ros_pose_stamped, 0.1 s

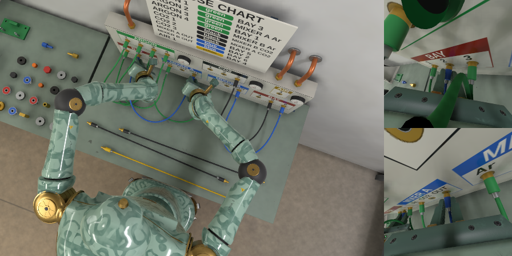R 678 7 912, 62 39 -67, 1 -87 -49, 15. L 678 255 911, 63 56 -54, 2 -70 -71, 15. Base. Camera 314 -122 2072, 15 5 -99, 35 -94 0
right_pose: {position: {x: 0.6784, y: 0.0074, z: 0.9122}, orientation: {x: -0.912, y: 0.079, z: -0.322, w: 0.243}}
right_gripper: {position: 0.0146}
left_pose: {position: {x: 0.6782, y: 0.2549, z: 0.9115}, orientation: {x: -0.868, y: 0.122, z: -0.313, w: 0.365}}
left_gripper: {position: 0.0146}
base: {forward: 0.0000, left: 0.0000, turn_left: 0.000}

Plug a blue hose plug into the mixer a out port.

right_pose: {position: {x: 0.6940, y: 0.0074, z: 0.9117}, orientation: {x: -0.909, y: 0.082, z: -0.327, w: 0.244}}
right_gripper: {position: 0.0003}
left_pose: {position: {x: 0.6940, y: 0.2559, z: 0.9121}, orientation: {x: -0.868, y: 0.122, z: -0.315, w: 0.364}}
left_gripper: {position: 0.0000}
base: {forward: -0.0003, left: 0.0000, turn_left: 0.000}
